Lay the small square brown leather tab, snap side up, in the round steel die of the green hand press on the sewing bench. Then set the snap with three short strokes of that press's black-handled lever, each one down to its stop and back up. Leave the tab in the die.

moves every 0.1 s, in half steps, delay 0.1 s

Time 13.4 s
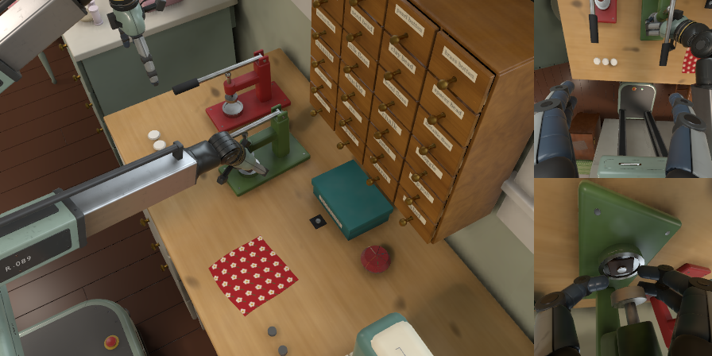C554 R473790478518585549418485556035t500474629i512526630m488525630e444731431 L419703485500600500547500412126t500575645i512426647m488426647e399650472

hold
R496500495
R492500489
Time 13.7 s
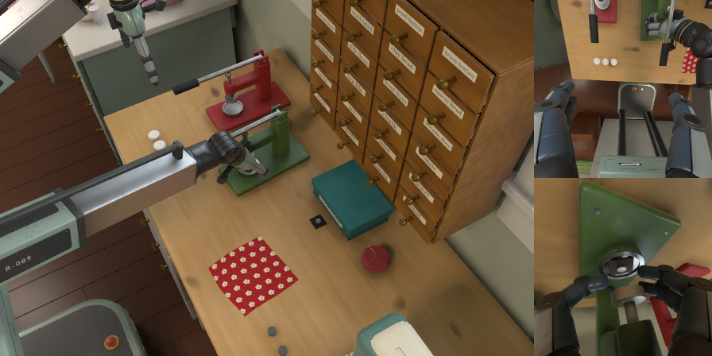C554 R473790478518585549418485556035t500474629i512526630m488525630e444731431 L419703485500600500547500412126t500575645i512426647m488426647e399650472

R483500477
R476498464
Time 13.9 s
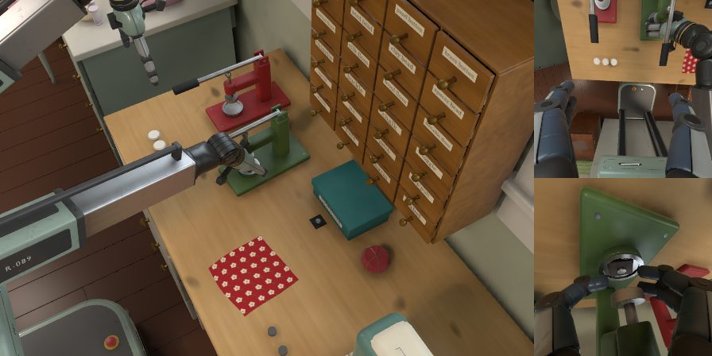C554 R472790477518585549418485556035t500474629i512526630m488525630e443731430 L419703485500600500547500412126t500575645i512426647m488426647e399650472

R469494452
R468490442500506504500
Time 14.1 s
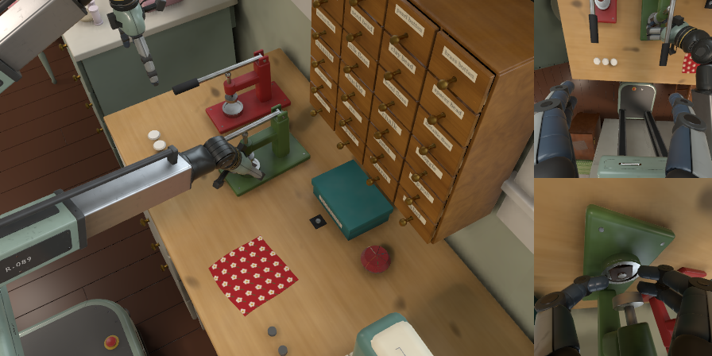C554 R469790473518585550418485556035t500474629i512526630m488525630e440731426 L419703485500600500547500412126t500575645i512426647m488426647e399650472

R478482440499516511500
R490474442499528518500
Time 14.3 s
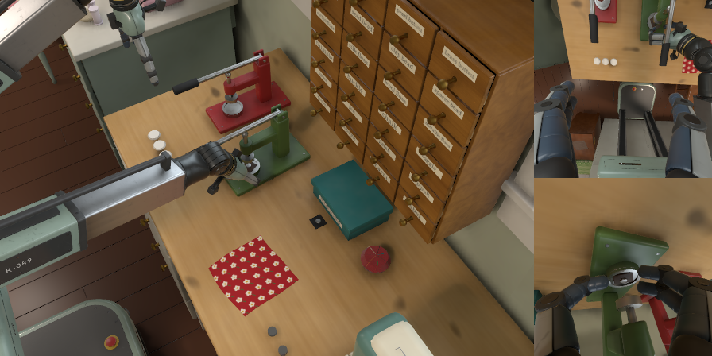C554 R467789467518585549421483559035t500474629i512526630m488525630e438730421 L419703485500600500547500412126t500575645i512426647m488426647e399650472

R502470449499536522500
R507472454498538524500
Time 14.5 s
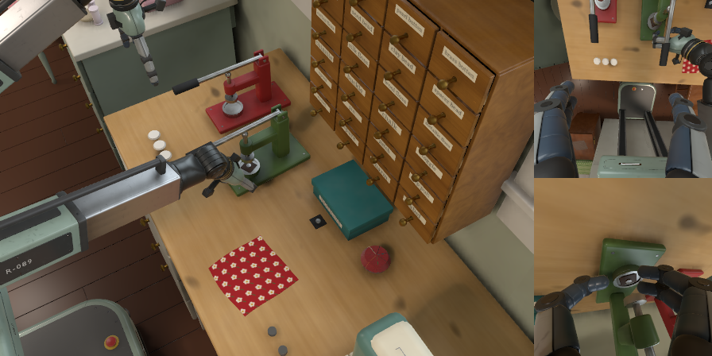C554 R467787463517587547429478567035t500474629i512526630m488525630e438727418 L419703485500600500547500412126t500575645i512426647m488426647e399650472

R508472459497538523500
R509472462497540523500
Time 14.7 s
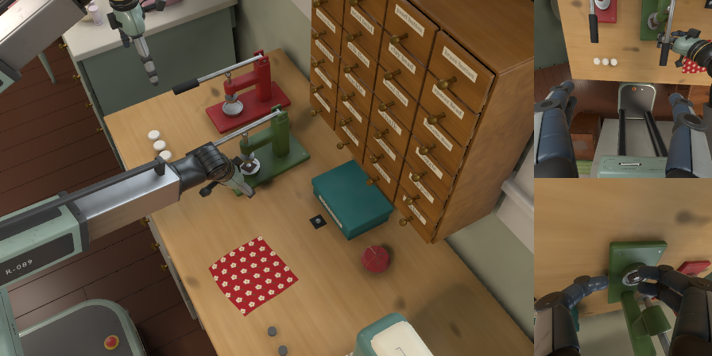C554 R467785460517588545436475573035t500474629i512526630m488525630e438726417 L419703485500600500547500412126t500575645i512426647m488426647e399650472

R507470465497540523500
R506468467497540523500
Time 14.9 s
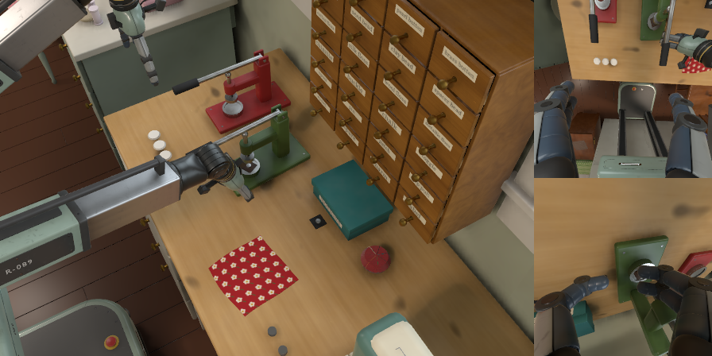C554 R468782455515590541450471582035t500474629i512526630m488525630e440722415 L419703485500600500547500412126t500575645i512426647m488426647e399650472

R502462471496540520500
R498460474496540520500
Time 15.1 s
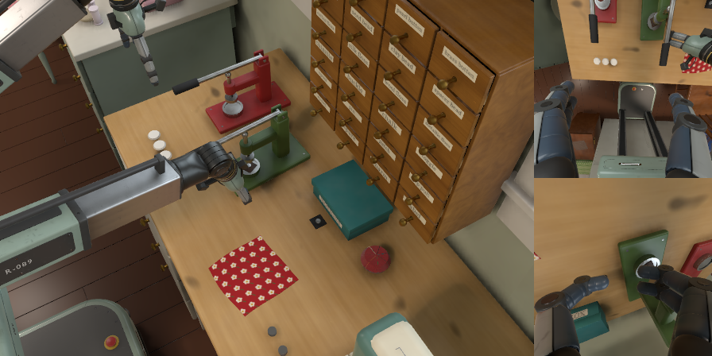C554 R468779453514591539463469587035t500474629i512526630m488525630e440718414 L419703485500600500547500412126t500575645i512426647m488426647e399650472

R493458478496540520500
R490454481495540522500
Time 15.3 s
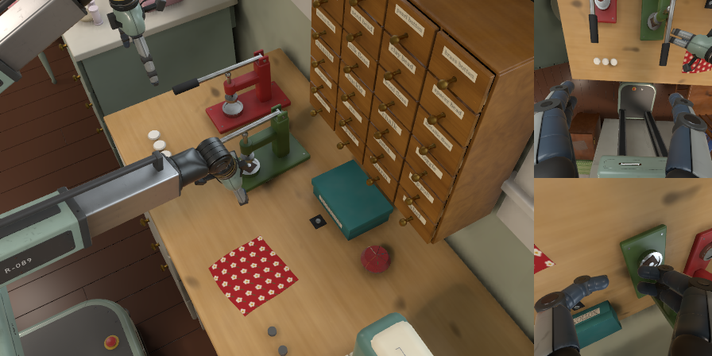C554 R468776451514592537473468591035t500474629i512526630m488525630e440716414 L419703485500600500547500412126t500575645i512426647m488426647e399650472

R483450484495540522500
R479446489495540522500
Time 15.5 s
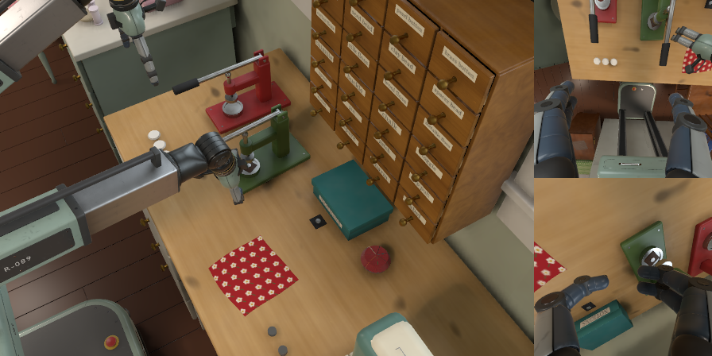C554 R467771449511594533490468594035t500474629i512526630m488525630e440710413 L419703485500600500547500412126t500575645i512426647m488426647e399650472

R474446493496540520500
R472448497496540520500
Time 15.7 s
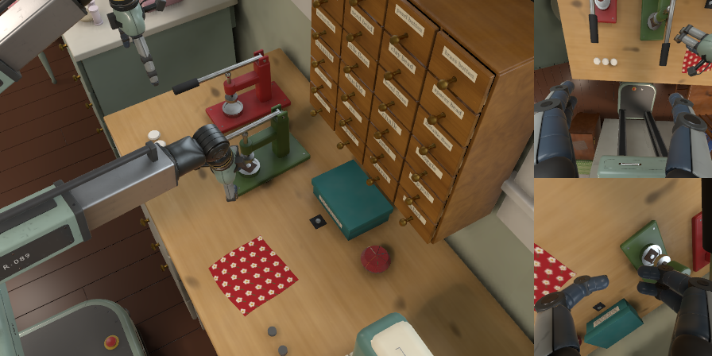C554 R464767448509595531504469595035t500474629i512526630m488525630e439706414 L419703485500600500547500412126t500575645i512426647m488426647e399650472

R470450502496540520500
R468454505496540520500
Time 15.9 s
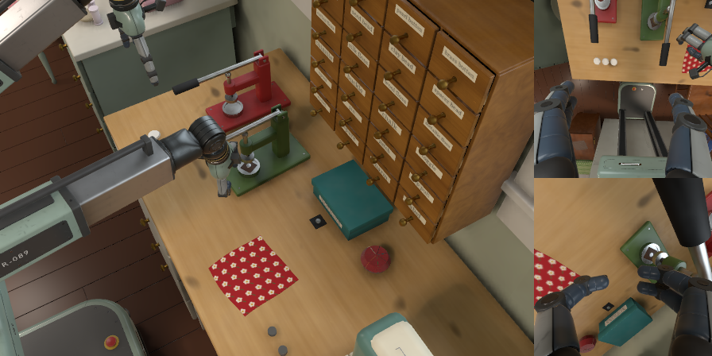C554 R462762448507596528517471594035t500474629i512526630m488525630e438702415 L419703485500600500547500412126t500575645i512426647m488426647e399650472

R466456509498540521500
R463460510498540521500
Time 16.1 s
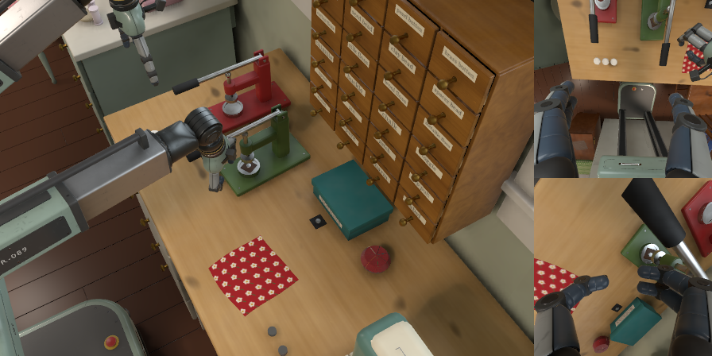C554 R459759449504596527531473591035t500474629i512526630m488525630e437698416 L419703485500600500547500412126t500575645i512426647m488426647e399650472

R461462513497540523500
R460464515495538522500
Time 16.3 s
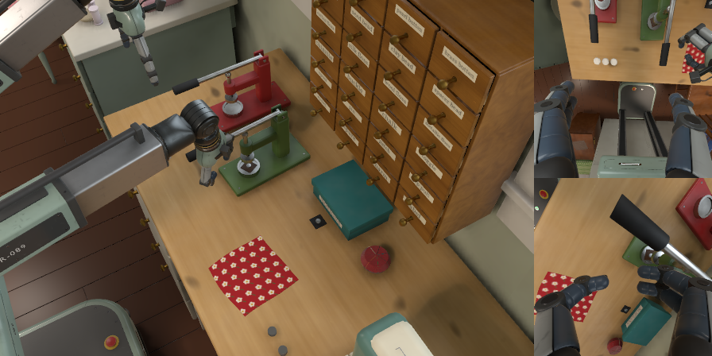C554 R455755450501597526544476587035t500474629i512526630m488525630e436696418 L419703485500600500547500412126t500575645i512426647m488426647e399650472

R461466518495538522500
R460468519496540520500
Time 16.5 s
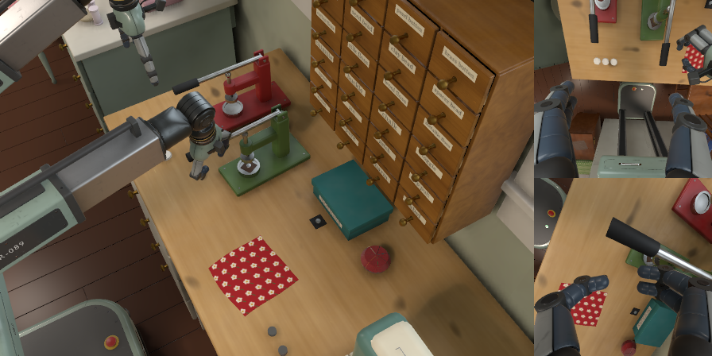C554 R452752451497597524555481581035t500474629i512526630m488525630e435693420 L419703485500600500547500412126t500575645i512426647m488426647e399650472

R459472521496540520500
R457478520496540520500
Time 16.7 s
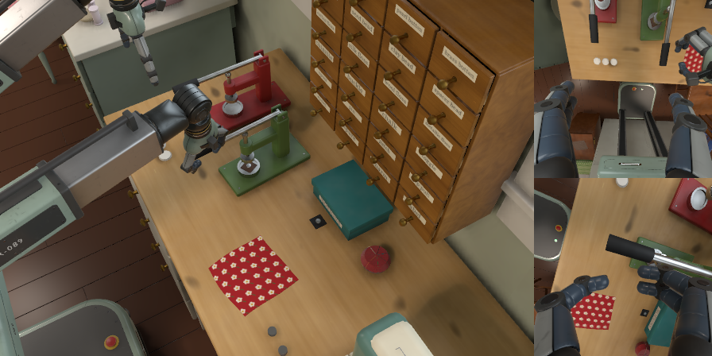C554 R448750453494597523566486574035t500474629i512526630m488525630e433691421 L419703485500600500547500412126t500575645i512426647m488426647e399650472

R457488520495540522500
R458502518493538521500
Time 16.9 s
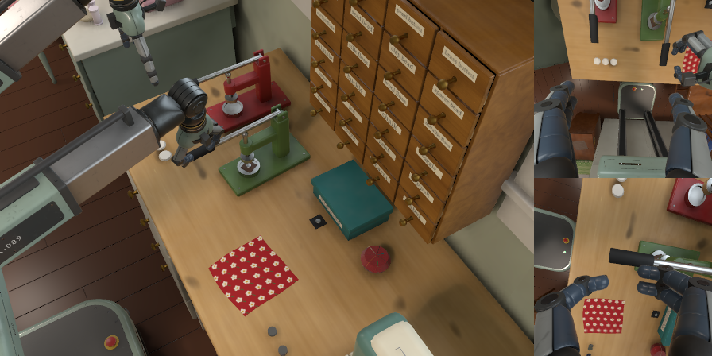C554 R445749454492597523573490568035t500474629i512526630m488525630e432690422 L419703485500600500547500412126t500575645i512426647m488426647e399650472

R465522515495530518500
R477540508496520512500
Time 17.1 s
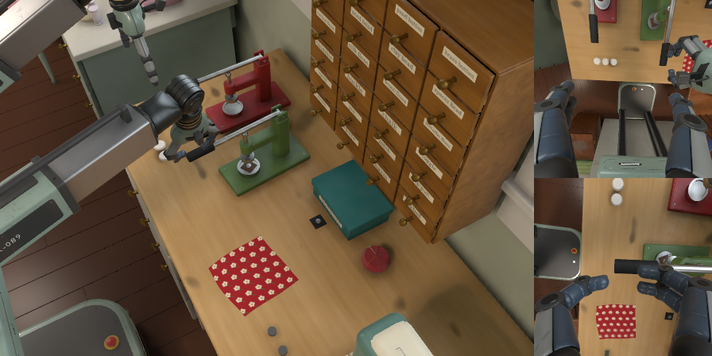C554 R441750456488597522582498557035t500474629i512526630m488525630e431691425 L419703485500600500547500412126t500575645i512426647m488426647e399650472

R488552505
R495556502499504502500
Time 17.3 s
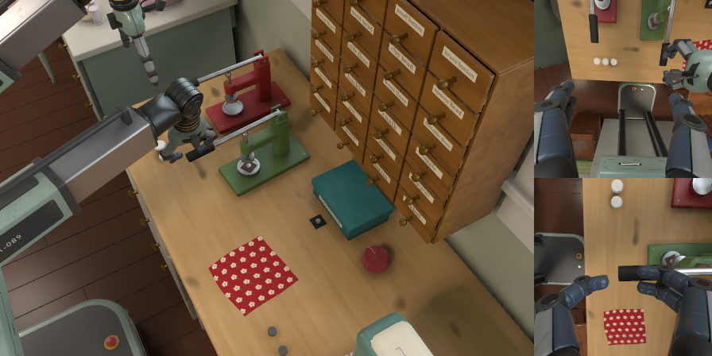C554 R439754457486597522584500554035t500474629i512526630m488525630e430695426 L419703485500600500547500412126t500575645i512426647m488426647e399650472

R499564502
R504574502m500501501
